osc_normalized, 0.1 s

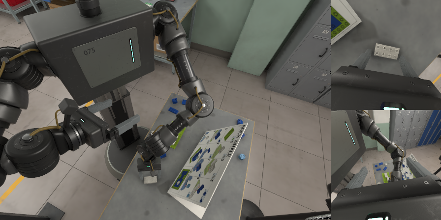R 338 -80 1328, -19 93 -31, 94 26 22, 110. L 421 -64 824, 32 -20 -93, -53 -85 0, 78. Base. Camera 620 -146 1715, -45 36 -82, 60 80 3

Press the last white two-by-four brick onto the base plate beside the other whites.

[0.000, 0.000, 0.000, 0.000, 0.000, 0.000, -1.00, 0.000, 0.000, 0.000, 0.000, 0.000, 0.000, -0.42, 0.000, 0.000, 0.000]
